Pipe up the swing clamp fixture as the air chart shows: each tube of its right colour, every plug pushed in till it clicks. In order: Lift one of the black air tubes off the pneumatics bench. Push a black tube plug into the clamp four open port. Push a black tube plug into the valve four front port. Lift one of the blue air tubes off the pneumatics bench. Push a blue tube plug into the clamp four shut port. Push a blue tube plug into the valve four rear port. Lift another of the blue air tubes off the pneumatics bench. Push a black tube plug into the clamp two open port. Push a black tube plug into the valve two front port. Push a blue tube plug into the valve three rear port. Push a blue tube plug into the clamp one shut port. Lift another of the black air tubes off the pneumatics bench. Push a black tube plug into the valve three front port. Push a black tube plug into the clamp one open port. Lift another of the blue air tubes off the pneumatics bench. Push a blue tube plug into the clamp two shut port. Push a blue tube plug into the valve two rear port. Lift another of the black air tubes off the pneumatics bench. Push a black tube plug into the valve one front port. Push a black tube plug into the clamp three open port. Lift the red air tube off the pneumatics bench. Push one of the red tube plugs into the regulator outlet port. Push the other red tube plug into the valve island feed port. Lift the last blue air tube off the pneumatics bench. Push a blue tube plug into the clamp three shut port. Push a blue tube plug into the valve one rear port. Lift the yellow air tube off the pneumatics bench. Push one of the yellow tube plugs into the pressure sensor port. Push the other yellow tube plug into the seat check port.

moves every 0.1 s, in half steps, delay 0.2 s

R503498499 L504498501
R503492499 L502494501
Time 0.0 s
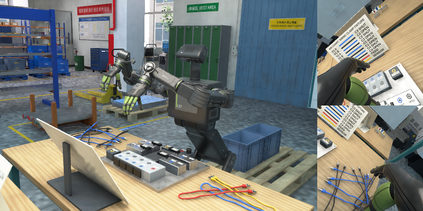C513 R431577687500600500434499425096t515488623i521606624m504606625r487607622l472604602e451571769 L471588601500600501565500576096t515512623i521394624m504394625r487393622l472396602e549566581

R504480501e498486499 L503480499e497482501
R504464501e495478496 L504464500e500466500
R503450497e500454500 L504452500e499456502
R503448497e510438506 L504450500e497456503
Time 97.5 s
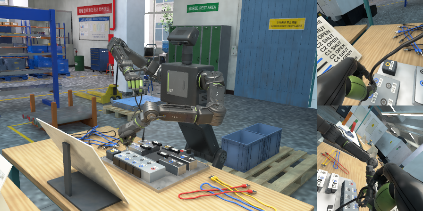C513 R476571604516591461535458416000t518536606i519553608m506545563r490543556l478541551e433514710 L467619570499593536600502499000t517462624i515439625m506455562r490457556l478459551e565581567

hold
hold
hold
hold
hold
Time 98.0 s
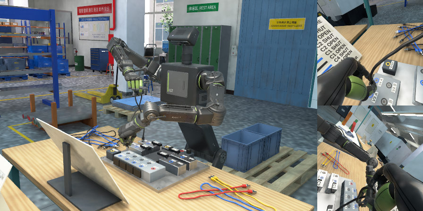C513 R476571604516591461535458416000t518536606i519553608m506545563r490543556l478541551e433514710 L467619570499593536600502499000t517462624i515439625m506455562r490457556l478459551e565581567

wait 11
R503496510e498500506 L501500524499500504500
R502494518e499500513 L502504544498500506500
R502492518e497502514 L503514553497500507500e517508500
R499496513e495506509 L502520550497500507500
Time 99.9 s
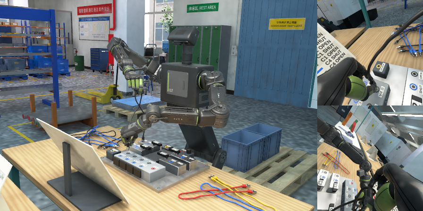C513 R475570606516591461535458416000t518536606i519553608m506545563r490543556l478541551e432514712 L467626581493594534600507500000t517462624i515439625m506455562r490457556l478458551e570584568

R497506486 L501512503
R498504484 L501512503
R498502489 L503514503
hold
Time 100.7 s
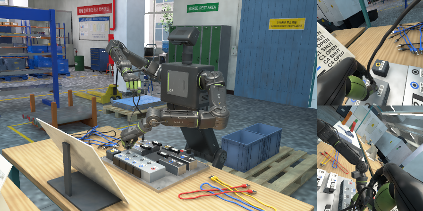C513 R474571603516591461535458416000t518536606i519553608m506545563r490543556l478541551e431517709 L467628581492594534600508500000t518462624i516439625m506455562r490457556l478459551e570586568

R505492519e505488515 L503498503
R510488534e509478527 L503484503
R513484539e509478531 L503464499
R515486534e508484524 L501450492
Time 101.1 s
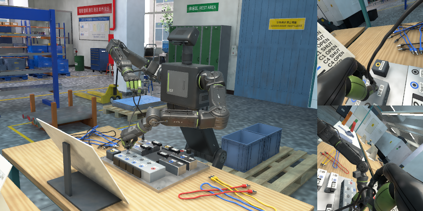C513 R475570607516591461535458416000t518536606i519553608m506545563r490543556l478541551e432515712 L467626581493594534600507499000t517462624i516438625m506455562r490457556l478459551e570585568

R509496510e504496501 L501462475
R502506484e498508478 L501480458
R500510472e494512470 L501492453
R499508476e495510474 L500496461
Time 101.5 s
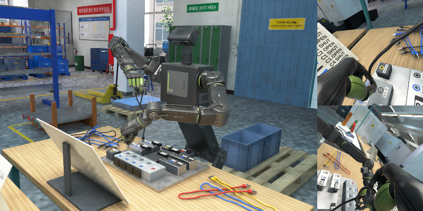C513 R477570608516591461535458416000t518536606i519553608m506545563r490543556l478541551e433513713 L467620576493594533600508499000t517462624i516438625m506455562r490457556l478458551e569582567

R500504489e497506486 L501496481
Re500504496
L502496505
hold
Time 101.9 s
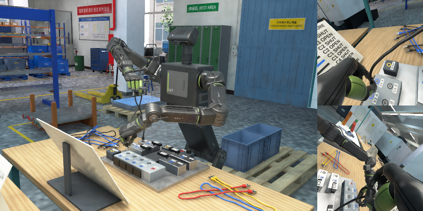C513 R476571604516591461535458416000t518536606i519553608m506545563r490543556l478541551e433514710 L467620570493594534600508499000t517462624i516438625m506455562r490457556l478459551e568581567

hold
hold
L499500502
hold
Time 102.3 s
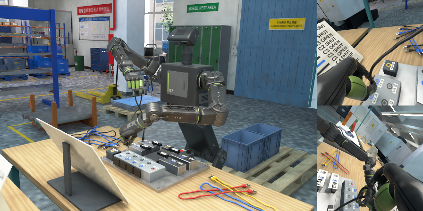C513 R476571605516591461535458416000t518536606i519553608m506545563r490543556l478541551e433514710 L467619570493594534600508499000t517462624i516438625m506455562r490457556l478459551e568581567

hold
hold
hold
hold
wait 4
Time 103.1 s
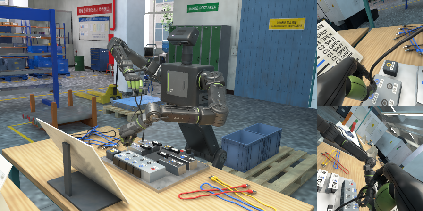C513 R476571605516591461535458416000t518536606i519553608m506545563r490543556l478541551e433514710 L467620570493594534600508499000t517462624i516438625m506455562r490457556l478459551e568582567

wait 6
L500498504t500477490
R503496510 L502500522499500497500
R502492516 L503504542498500493500
R502492516 L502510550499500491500
R500496511 L501516548499500491500
L501522530
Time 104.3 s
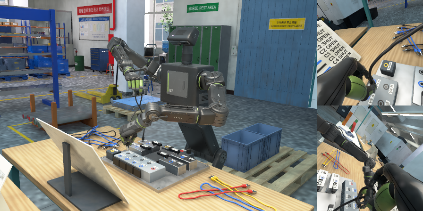C513 R476570607516591461535458416000t518536606i519553608m506545563r490543556l478541551e433513712 L467621577497594533600503499000t516461624i516438626m506455562r490457556l478459551e568582567

R499500497 L501524513499500497500
R497502490 L502520505
R497506486 L501514503
R496506483 L501512503
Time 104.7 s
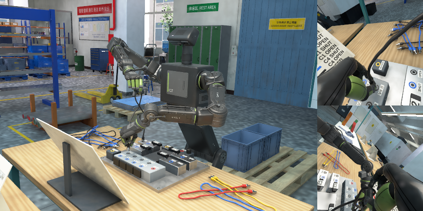C513 R476570606516591461535458416000t518536606i519553608m506545563r490543556l478541551e432515712 L467626581500595532600500499000t516461624i516438626m506455562r490457556l478459551e567583568

R498506484 L501512503
R497502490 L502512501t503477490
R499500497
R500500500 L503510503
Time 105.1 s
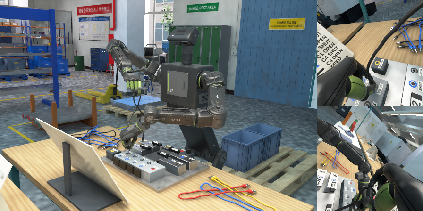C513 R475571603516591461535458416000t518536606i519553608m506545563r490543556l478541551e431517708 L467628581499595532600501500000t516461623i516438626m506455562r490457556l478458551e567584568

hold
hold
R505490519 L503496503
R512484537 L504482501
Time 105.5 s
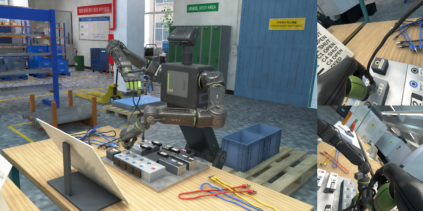C513 R475572602516591461535458416000t518536606i519552608m506545563r490543556l478541551e431517708 L467628581499595532600501500000t517461623i516438626m506455562r490457556l478459551e567584568

R515482540 L503464499
R513488533 L501452492
R507498509 L500462472
R502506484 L498480456e491482496
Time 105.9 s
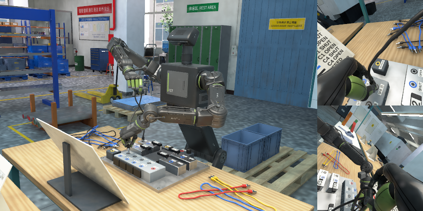C513 R477569609516591461535458416000t518536606i519553608m506545563r490543556l478541551e434512715 L467623581500595532600500499000t516461623i516438626m506455562r490457556l478459551e567582567

R498510471 L497494454
R499508476 L497498463
R500504489 L501498481
hold
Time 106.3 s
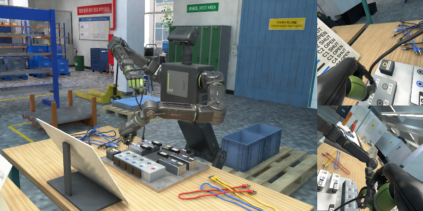C513 R476571604516591462535458416000t518536606i519553608m506545563r490543556l478541551e433513710 L466620571500595533600500499000t516461623i516438626m506455562r490457556l478459551e565579567

hold
hold
hold
hold
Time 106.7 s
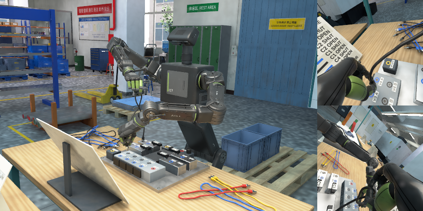C513 R476571604516591461535458416000t518536606i519553608m506545563r490543556l478541551e433513710 L467619570500595532600501499000t516461623i516438626m506455562r490457556l478459551e565579567

hold
hold
hold
hold
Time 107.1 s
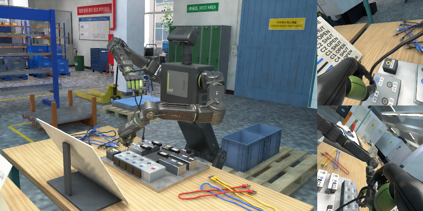C513 R476571604516591461535458416000t518536606i519553608m506545563r490543556l478541551e433513710 L467620570500595532600500499000t516461623i516438626m506455562r490457556l478459551e565579567

hold
hold
hold
hold
hold
Lt503477490
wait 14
R502496511 L500502523500500506500t504477490
R500494517 L500508543499500513500
R499494514 L501516552499500514500
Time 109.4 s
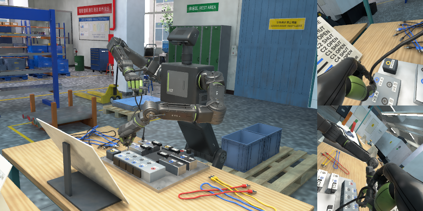C513 R476570605516591461535458416000t518536606i519553608m506545563r490543556l478541551e433513710 L466620573497595532600503499000t517461624i516438626m506455562r490457556l478459551e566580567

R499496508 L501520548499500514500
R498502499 L501526530498500510500
R495504492 L501526513500500504500
R494504487 L500520504
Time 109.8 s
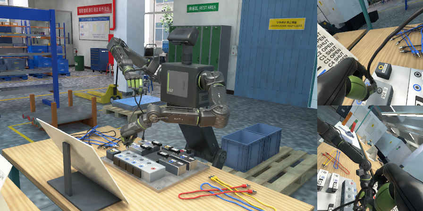C513 R476570606516591461535458416000t518536606i519553608m506545563r490543556l478541551e432514712 L466625581489594531599512499000t518461624i516438626m506455562r490457556l478459551e571585568

R495506485 L501514503
R498504489 L501512503
R499504491 L504516501
L504516501
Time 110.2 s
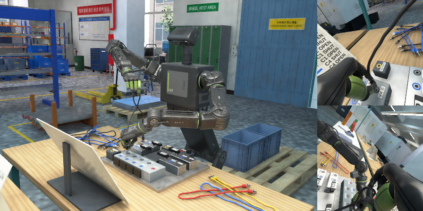C513 R474571603516591461535458416000t518536606i519552608m506545563r490543556l478541551e431517709 L466628581488594532599513499000t519461623i516438626m506455562r490457556l478458551e571587569

Lt500478490
hold
hold
hold
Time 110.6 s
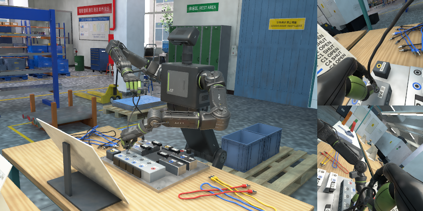C513 R474572602516591461535458416000t518536606i519552608m506545563r490543556l478541551e431518708 L466628581487594532599514499000t519461623i516438626m506455562r490457556l478458551e571587569

R503494510 L505502504
R507490522 L505488504
R513484537 L503466499
R518482543 L501448492
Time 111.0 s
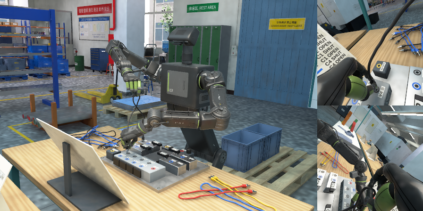C513 R475571605516591461535458416000t518536606i519553608m506545563r490543556l478541551e431516710 L466627581489594532599512499000t519461623i515438626m506455562r490457556l478459551e571586569

R514492520 L505458476
R506504490 L505478459
R501508475 L505492453
R499506476 L502498462
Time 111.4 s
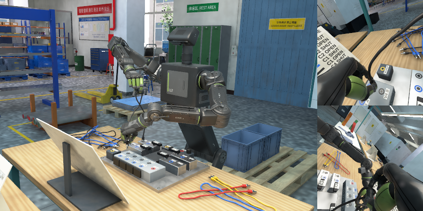C513 R477570608516591461535458416000t518536606i519553608m506545563r490543556l478541551e433513713 L467620576489594532599512499000t519461623i515438626m506455562r490457556l478459551e571583567

L501498481t500479491i505526489
R502498501
L503494503
hold
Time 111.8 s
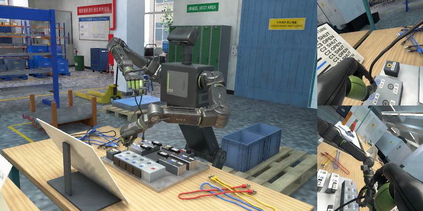C513 R476571604516591461535458416000t518536606i519553608m506545563r490543556l478541551e433514710 L467620570489594532599512499000t518461623i515438626m506455562r490457556l478459551e570583567

hold
hold
hold
hold
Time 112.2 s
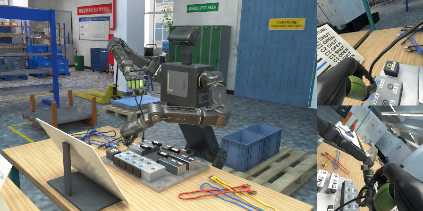C513 R476571604516591461535458416000t518536606i519553608m506545563r490543556l478541551e433514710 L467620570489594532599512499000t518461624i515438626m506455562r490457556l478459551e570583567

hold
hold
R503498503 L501498503t499478491
hold
hold
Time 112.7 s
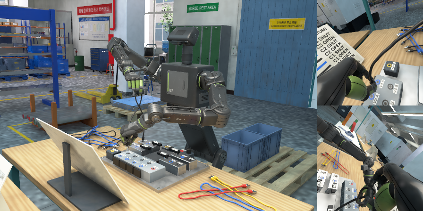C513 R477571605516591461535458416000t518536606i519553608m506545563r490543556l478541551e433513710 L467620570489594532599512499000t518461624i515438626m506455562r490457556l478459551e570583567

hold
hold
hold
hold
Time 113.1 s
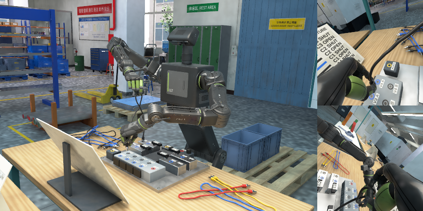C513 R477571605516591461535458416000t518536606i519553608m506545563r490543556l478541551e433513710 L467620570489594532599512499000t515462624i515439625m506455562r490457556l478459551e570583567

Lt503477490
hold
hold
hold
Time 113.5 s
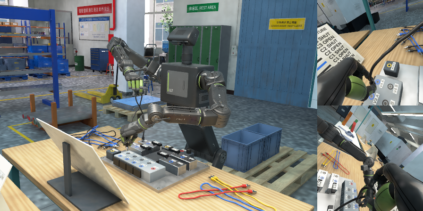C513 R477571605516591461535458416000t518536606i519553608m506545563r490543556l478541551e433513710 L467620570489594532599512499000t516462624i515439625m506455562r490457556l478459551e570583567

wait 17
Lt504477490
hold
hold
hold
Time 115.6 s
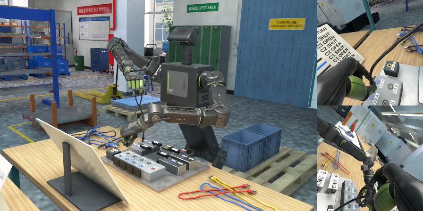C513 R477571605516591461535458416000t518536606i519553608m506545563r490543556l478541551e433513710 L467620570489594532599512499000t517462624i515439625m506455562r490457556l478459551e570583567

hold
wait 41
Li504524490
hold
hold
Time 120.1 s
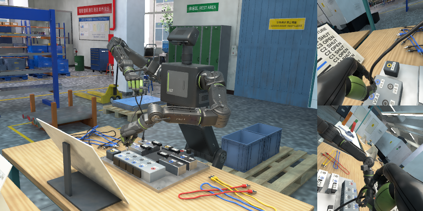C513 R477571605516591461535458416000t518536606i519553608m506545563r490543556l478541551e433513710 L467620570489594532599512499000t517462624i516439626m506455562r490457556l478459551e570583567

Lt505477490i496526488
Lt510479490
Lt513486494i495520491r500500499l500500499
Lt511492498i499510497
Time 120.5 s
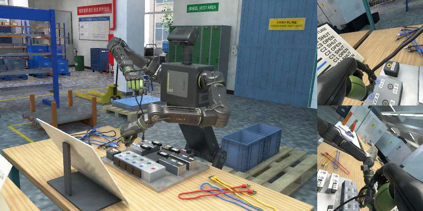C513 R477571605516591461535458416000t518536606i519553608m506545563r490543556l478541551e433513710 L467620570489594532599512499000t509459622i521439626m506455562r490457556l478459551e570583567

Lt502494498i501506498
Lt499504502i499496502m500501509r500502507l501502506
Lt499502502i500499502m500501512r500503511l501502509
Lt501501502i500500501r500502509l501502508
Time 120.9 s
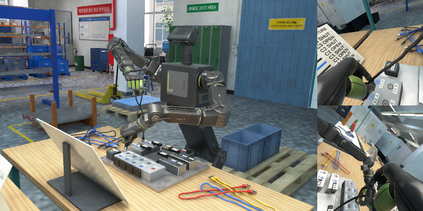C513 R477571605516591461535458416000t518536606i519553608m506545563r490543556l478541551e433513710 L467620570489594532599512499000t515457622i516445624m506456564r490458557l478459552e570583567

Lt500498501i500504500
Lt500496500i500505500
Lt500495500
Lt500494499i501507498
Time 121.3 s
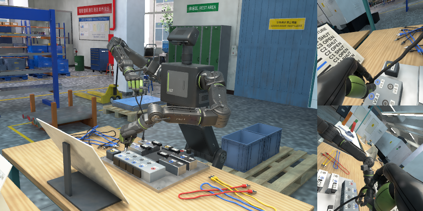C513 R477571605516591461535458416000t518536606i519553608m506545563r490543556l478541551e433513710 L467620570489594532599512499000t515459625i516445626m506456574r490460566l479461560e570583567

Lt500495498i501506498
Lt501486494i503516494m500500498r500500498l500499498
Lt503477490i505525490m500500497r500500497l500500497
Lt503472487i506529486m500500497r500500497l501500497
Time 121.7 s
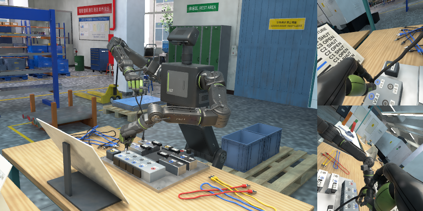C513 R477571605516591461535458416000t518536606i519553608m506545563r490543556l478541551e433513710 L467620570489594532599512499000t515459625i516446626m506456574r490460566l479461560e570583567

Lm500500497r500500497l501499497
Li505527487m500500497r500500497l501499497
Lm500500497r500500497
Lm500500497r500500497l500500498
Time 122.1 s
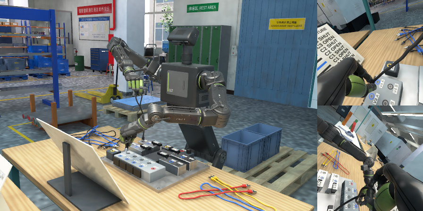C513 R477571605516591461535458416000t518536606i519553608m506545563r490543556l478541551e433513710 L467620570489594532599512499000t516460625i517448626m506456570r490460561l479460555e570583567

R498500510 L493496517500504500500m500500497r500499497l500500498
R493506523 L484494537503508499500m500500497l500500498e478494500
R487510538e490510532 L472490560503512497500m500500497r500499498l500499498
R486512548 L467488575504516495500
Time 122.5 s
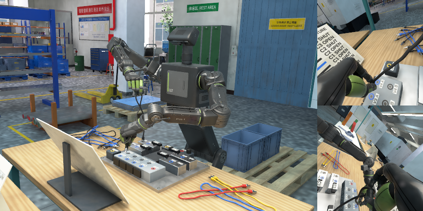C513 R476571606516591461535458416000t518536606i519553608m506545563r490543556l478541551e433514712 L466620572489594532599512497000t516460625i517448626m506456566r490460558l479460553e569582567

R483514554 L467492584504518495500m500499498r499499499
R481516555 L469496586507520494500l500499499
R481514555 L472500588507520494500r499499499
R483512556 L477502588504520495500r500498499
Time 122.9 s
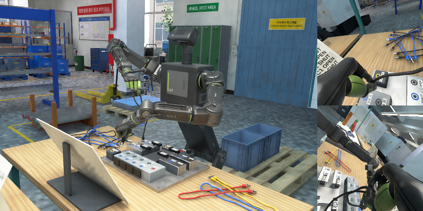C513 R472574616516591461535458416000t518536606i519553608m506545563r490543556l478541551e430518723 L460618589497593536599509485000t516460625i517448626m506456563r490459557l479459551e558583569

R485510556 L483506588504518495500
R485510556 L485510589505518493500
R482508557e501548569 L488516587505520493500
R480506557e508542568 L490522586505520493500
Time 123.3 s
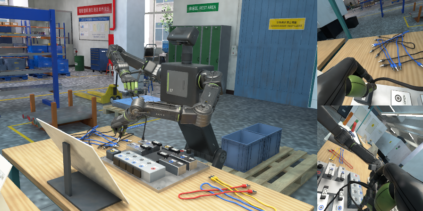C513 R467577629516591461535458416000t518536606i519553608m506545563r490543556l478541551e427529738 L454620610508591540595505470000t516460625i517448626m506455563r490457556l478458550e548585574

R483504554e511542565 L497534580505520493500
R486502548e514538557 L502548572504520495500
R489500539e514528546 L508556557504516495500
R493500529e513518533 L515560540502512494500
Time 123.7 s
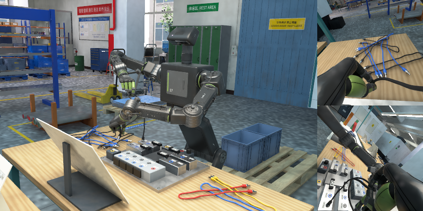C513 R463579640516591461535458416000t518536606i519553608m506545563r490543556l478541551e430538753 L453626626518590541590501457000t516460625i517448626m506455563r490457556l478458550e539589581

R496500520e510514525 L515554523501508498500
R499500514e506516517 L514544514
R499498508e503510508 L510524508
Re501502503 L505508504500500500500
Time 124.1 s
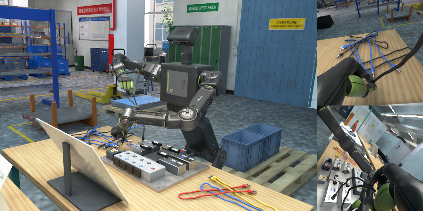C513 R461579647516591461535458416000t518536606i519553608m506545563r490543556l478541551e432542759 L456640634524588540586500450000t516460625i517448626m506455563r490457556l478458550e538595585

R504498501
hold
hold
hold
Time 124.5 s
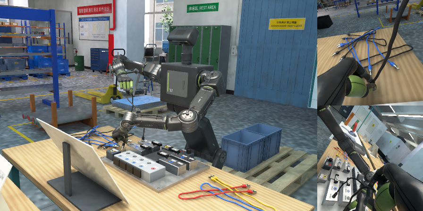C513 R460579647516591461535458416000t518536606i519552608m506545563r490543556l478541551e433543760 L456641635524588540586500449000t516460625i517448626m506455563r490457556l478458550e538596585

hold
R505494498 L505496498
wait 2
R504498500
hold
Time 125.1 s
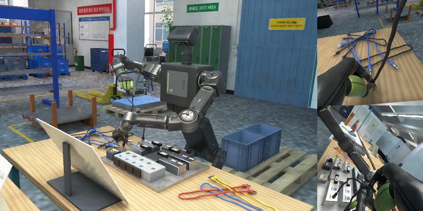C513 R461579647516591461535458416000t518536606i519552608m506545563r490543556l478541551e433542759 L456641634524588540586500450000t516460625i517448626m506455563r490457556l478458550e539596585

hold
Lt501480491i503519491m500500502r500501502l500501501
Lt500498497i500501498m500501507r500502506l501502505
Lt499512499i498486500m500500508r500502505
